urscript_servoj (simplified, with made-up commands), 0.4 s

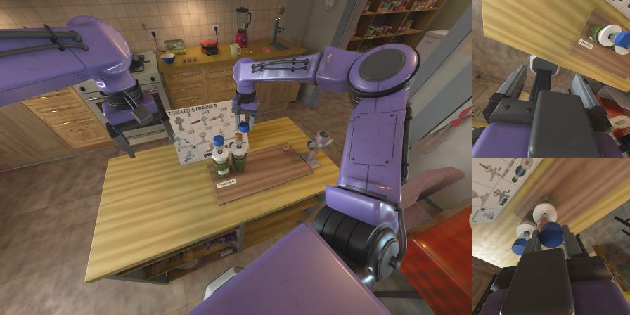R joints 144 41 24 87 -23 -88 86, 544 -356 303, -1 0 -100, -70 -71 1, 45. L joints 150 -5 41 73 14 -97 71, 489 -14 425, 0 0 -100, 0 -100 0, 94. Torso joints 826. Base. Camera 116 -41 718, 55 -35 -76, -54 -84 0
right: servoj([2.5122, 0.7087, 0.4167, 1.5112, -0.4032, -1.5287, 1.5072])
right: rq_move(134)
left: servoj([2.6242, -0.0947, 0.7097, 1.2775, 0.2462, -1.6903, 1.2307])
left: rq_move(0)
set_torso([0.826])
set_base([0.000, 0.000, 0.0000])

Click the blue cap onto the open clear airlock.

right: servoj([2.4554, 0.6687, 0.4441, 1.4973, -0.4103, -1.4774, 1.5145])
right: rq_move(161)
left: servoj([2.6247, -0.0933, 0.7098, 1.2794, 0.2459, -1.6895, 1.2299])
set_base([0.000, 0.000, 0.0002])
